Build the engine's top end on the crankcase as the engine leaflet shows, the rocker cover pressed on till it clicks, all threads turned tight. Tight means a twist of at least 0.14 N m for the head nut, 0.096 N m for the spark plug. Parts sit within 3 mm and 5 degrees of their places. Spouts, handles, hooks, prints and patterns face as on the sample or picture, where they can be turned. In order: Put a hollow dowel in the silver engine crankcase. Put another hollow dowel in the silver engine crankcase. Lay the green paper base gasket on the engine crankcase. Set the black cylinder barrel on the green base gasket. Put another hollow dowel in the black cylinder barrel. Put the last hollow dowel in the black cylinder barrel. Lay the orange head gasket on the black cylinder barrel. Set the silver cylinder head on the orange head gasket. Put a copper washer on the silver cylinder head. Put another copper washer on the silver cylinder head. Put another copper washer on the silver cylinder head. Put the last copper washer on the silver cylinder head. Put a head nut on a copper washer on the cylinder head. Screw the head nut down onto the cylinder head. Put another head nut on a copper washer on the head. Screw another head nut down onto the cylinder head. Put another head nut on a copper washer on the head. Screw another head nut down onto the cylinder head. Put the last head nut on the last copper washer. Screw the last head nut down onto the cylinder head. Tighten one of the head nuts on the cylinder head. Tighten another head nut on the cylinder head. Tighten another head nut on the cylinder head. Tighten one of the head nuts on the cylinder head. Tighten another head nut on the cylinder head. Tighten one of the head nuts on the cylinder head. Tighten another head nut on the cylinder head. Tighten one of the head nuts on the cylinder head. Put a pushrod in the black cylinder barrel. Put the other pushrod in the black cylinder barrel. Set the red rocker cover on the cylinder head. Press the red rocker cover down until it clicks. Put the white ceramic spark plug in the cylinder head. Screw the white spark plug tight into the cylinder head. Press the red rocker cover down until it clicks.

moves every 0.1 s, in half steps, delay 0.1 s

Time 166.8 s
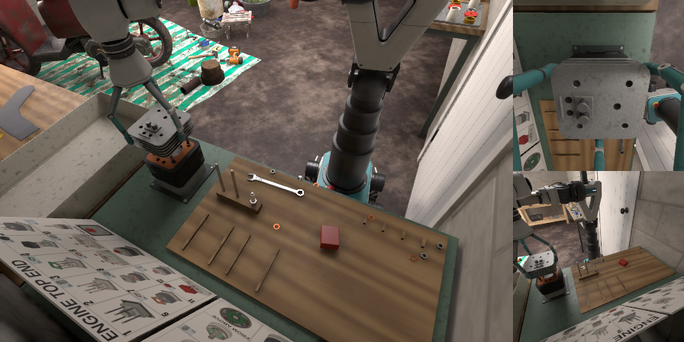C551 R429617378501600500586499551132t500430699i564538700m439537700e436558469

R504494502t502537499
Rt502537499m546475496
Rt502537499i450469495m545475496
Rt502537499
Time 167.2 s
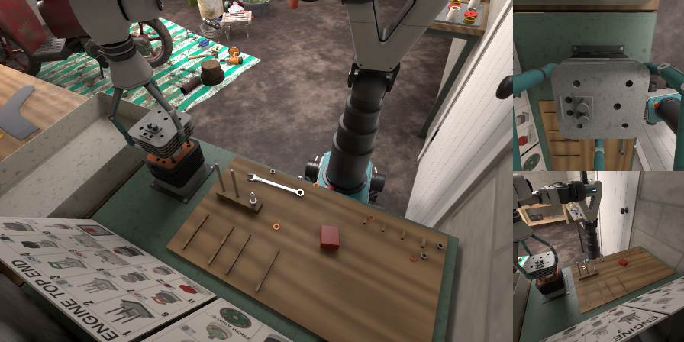C551 R429618378501600500586499551132t500430699i564538700m439537700e436559469

Rt502537499i451469495
R504492502t502536500i451469496m544475497
R504502502t502536500
R504516502t502536500
R504530500t502539499i443465493m547474496
R504538502t502541499i442464492m548473495
R505536503t502541498m549473495
